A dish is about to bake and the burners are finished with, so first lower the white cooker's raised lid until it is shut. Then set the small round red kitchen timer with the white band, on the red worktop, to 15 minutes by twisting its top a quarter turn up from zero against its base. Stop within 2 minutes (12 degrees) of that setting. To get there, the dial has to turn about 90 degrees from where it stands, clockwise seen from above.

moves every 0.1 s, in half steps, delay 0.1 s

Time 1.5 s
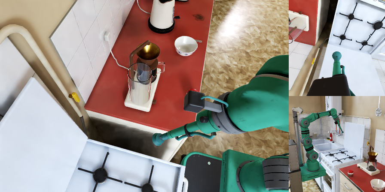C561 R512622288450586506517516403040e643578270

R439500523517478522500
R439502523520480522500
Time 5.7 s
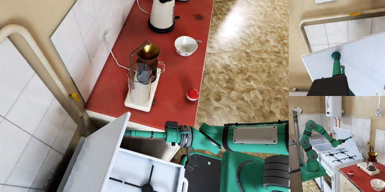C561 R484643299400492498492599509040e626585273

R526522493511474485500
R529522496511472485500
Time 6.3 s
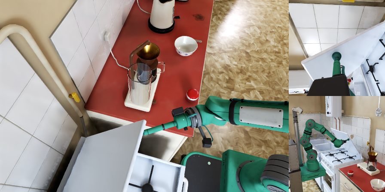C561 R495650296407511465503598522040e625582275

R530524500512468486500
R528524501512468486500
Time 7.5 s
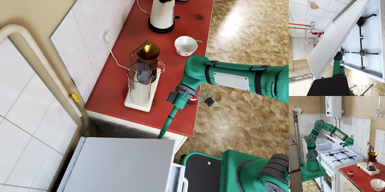C561 R516670294456547424501585552040e608585293

R524542500516470491500
R526548498519470494500
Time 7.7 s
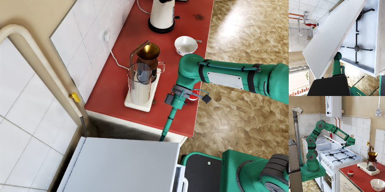C561 R521676294470555422497581559040e604586296

R527556497520472498500
R530570494522476504500
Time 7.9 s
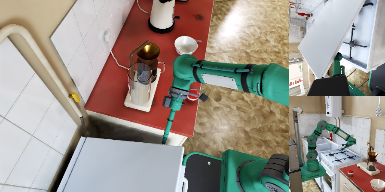C561 R523681294478560423493578563040e602587296

R530582494524478511500
R529590493518480516500
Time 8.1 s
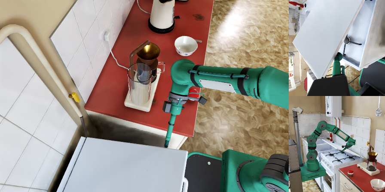C561 R528692293484567428483570569040e601588295

R526594496510482520500
R518590499506482519500
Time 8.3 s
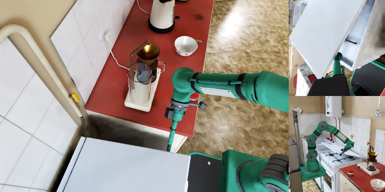C561 R531700293484569429476567570040e601589296

R513580502505484517500
R507570505505486514500
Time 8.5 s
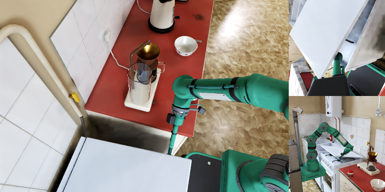C561 R533710293484569429466564569040e599592299

R504560504506488513500
R500550506505490512500
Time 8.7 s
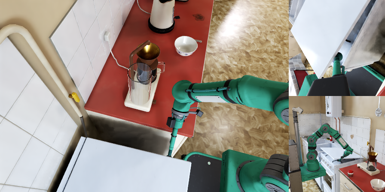C561 R534720293484569430458560568040e595596303

R500540506502492509500
R500530508503494506500
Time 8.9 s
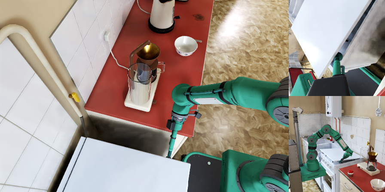C561 R534725293484569429454558567040e592599305

R501522513
R502516514501498501500
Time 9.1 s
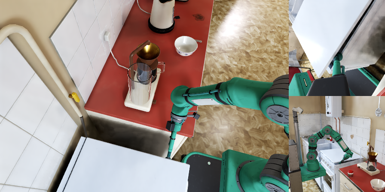C561 R534728293484569430452557567040e592600306

R502512514
R501510510
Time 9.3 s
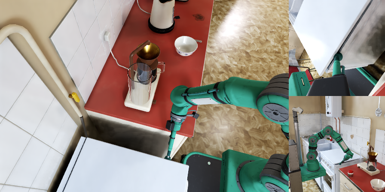C561 R535730295485569430452557567040e591601307

R502506511
R502508514
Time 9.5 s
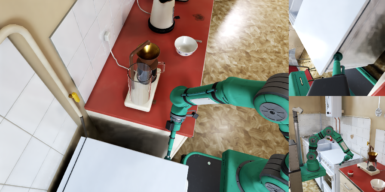C561 R535731295485569430451557566040e590602308

R502508517
R502504520
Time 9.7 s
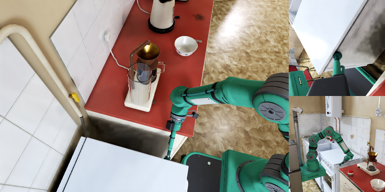C561 R535733296484570430451556567040e589603309

R505502517
R506498516
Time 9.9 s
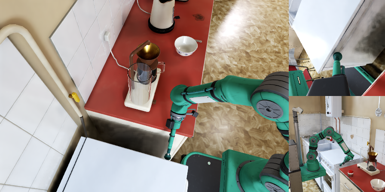C561 R535733299484570430451556567040e589604310

R505496514
R502498509
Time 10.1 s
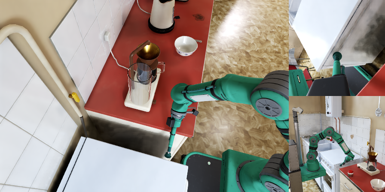C561 R536733301484569430452556567040e589604311

Re492488512
R500498500
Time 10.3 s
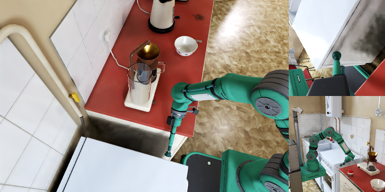C561 R536733301484569430452556567040e589604313

hold
R501494501501500501500
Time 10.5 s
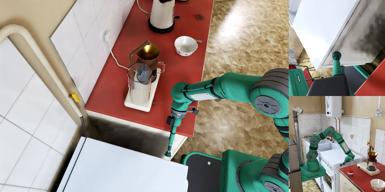C561 R536733301484569430452557567040e589603313

R505476509507496505500
R508456520512490508500
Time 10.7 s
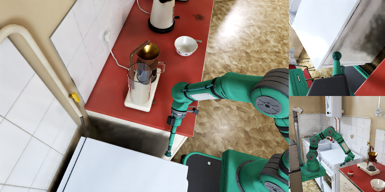C561 R536732302484570430451555567040e589603312

R513442532518484511500
R516436542521482511500
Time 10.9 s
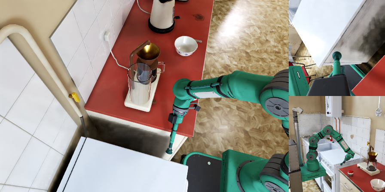C561 R537726305485574434446549568040e592599309

R522434551524480511500
R526438558525478510500
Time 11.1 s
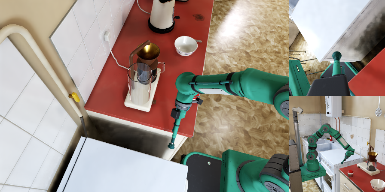C561 R539719310485578440439541568040e597595305

R527444562524476508500
R528448564524476508500
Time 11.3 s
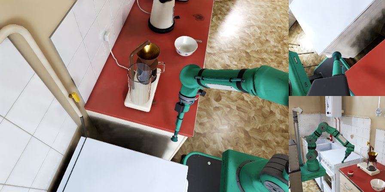C561 R542712316487584447432531566040e602591301

R529452568524476508500
R532456568522474507500
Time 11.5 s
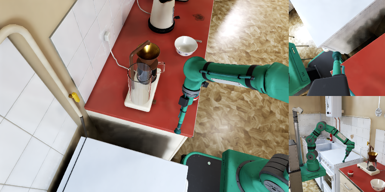C561 R546707324488588453425523562040e606588298

R532462571522474504500
R533466572522476504500
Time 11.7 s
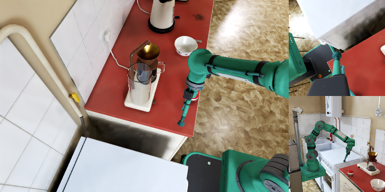C561 R550701334491592462417514554040e610586296

R535470574522474504500
R535474577524474503500
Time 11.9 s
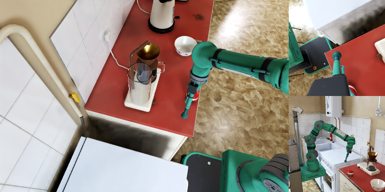C561 R554699340492594467413510549040e611586295

R535482577524474503500
R535488577523474501500
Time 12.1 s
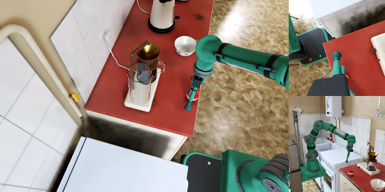C561 R557696349494597475409505541040e612585295

R536496578523474498500
R535506577523474498500
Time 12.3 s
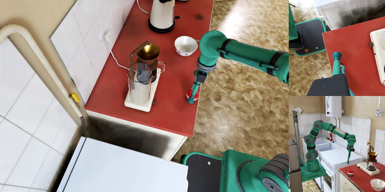C561 R561695357496598482405501531040e613585295

R532516571523476498500
R527522559520478498500
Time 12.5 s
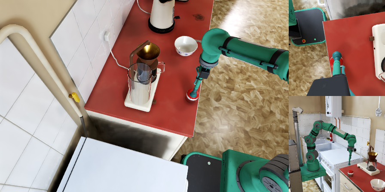C561 R565697366497599490402500522040e613586296

R521524543514482498500
R514522530511488498500
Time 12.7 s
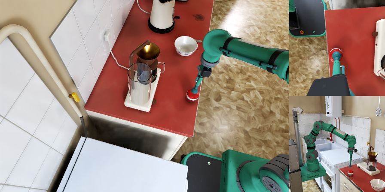C561 R569700373499600496401499512040e613587298

R506512516509494498500
hold
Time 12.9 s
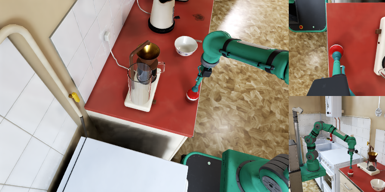C561 R570702375500600499400500510040e613587298

hold
R501498499500500500500
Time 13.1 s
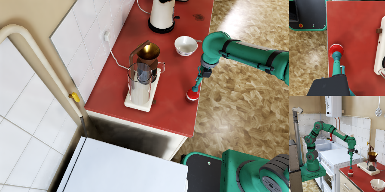C561 R570702375500600500400500509040e613587298

hold
R500508500
R500526500
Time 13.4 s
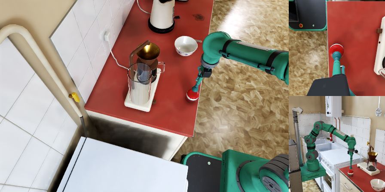C561 R570702375500600500400500509040e613587298

R501536501
R501530501
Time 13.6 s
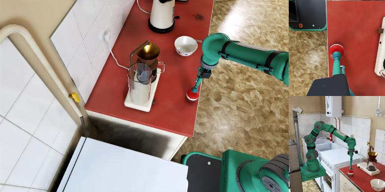C561 R570705375500600500400500509040e613588299

R500522500500500500460
R500516500
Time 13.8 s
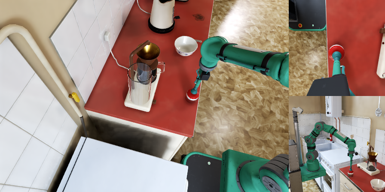C561 R570708375500600500400500509040e612588300

R500510500
hold
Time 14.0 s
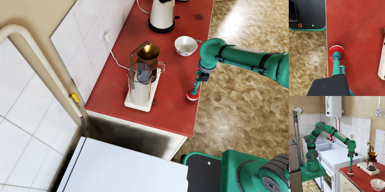C561 R570711375500600500400500509040e611589301

hold
hold
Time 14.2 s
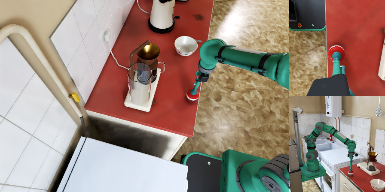C561 R570711375500600500400500509000e611589301

hold
hold
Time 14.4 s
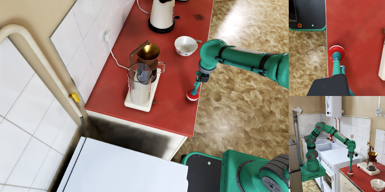C561 R570711375500600500400500509000e611589301

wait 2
R497498503
hold
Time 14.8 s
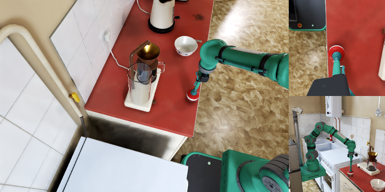C561 R570711375500600500400500509000e611589301

hold
hold
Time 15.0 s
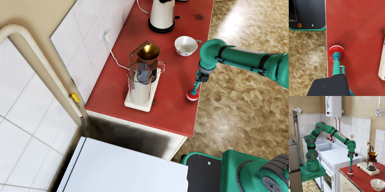C561 R570711375500600500400500509000e611589302

R499506501
R499514501500504500500
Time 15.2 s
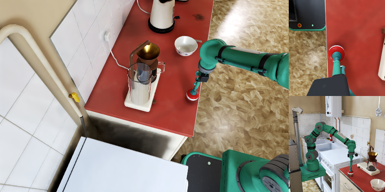C561 R570711375500600500400500509000e611589302

R500516500500518500500
R500516500500536500500
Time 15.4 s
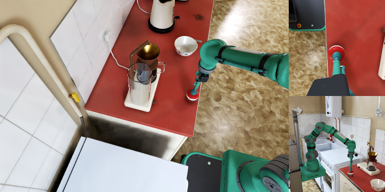C561 R570711375500600500401500512000e611589302

R500514500500556500500
R500514500500572500500
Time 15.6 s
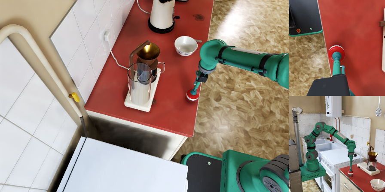C561 R570711375500600500404500529000e611589302

R499514501500580500500
R497514500499582499500
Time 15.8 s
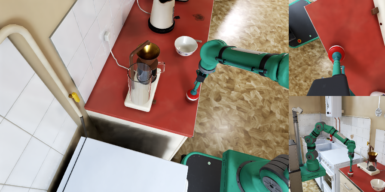C561 R570711375500600500416500555000e611589302

R497514500499580499500
R497514500500580500500
